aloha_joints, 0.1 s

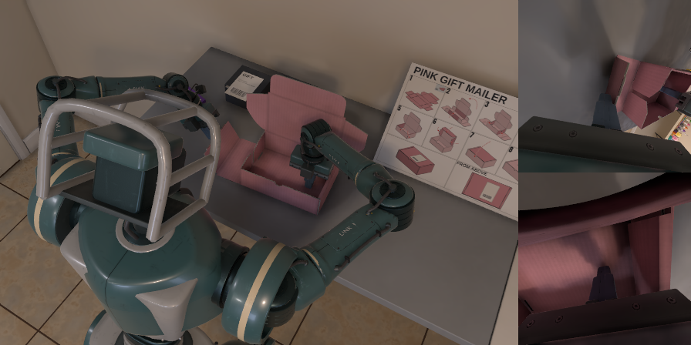R joints 90 29 -105 85 -89 75 -124, 507 -133 875, 0 0 -100, 1 -100 0, 0. L joints 91 48 -106 88 -58 55 -153, 504 161 908, 0 -55 -83, 1 -83 55, 0. Torso joints 390. Base. Camera -262 -360 1964, 54 27 -80, 45 -90 0
[1.582, 0.840, -1.856, 1.543, -1.014, 0.962, -2.667, 0.00, 1.565, 0.508, -1.828, 1.488, -1.553, 1.314, -2.171, 0.00, 0.390, 0.000, 0.000, 0.000]

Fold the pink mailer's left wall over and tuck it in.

[1.487, 0.831, -1.821, 1.492, -0.960, 0.921, -2.764, 0.00, 1.551, 0.502, -1.831, 1.472, -1.551, 1.304, -2.182, 0.00, 0.390, 0.000, 0.000, 0.000]
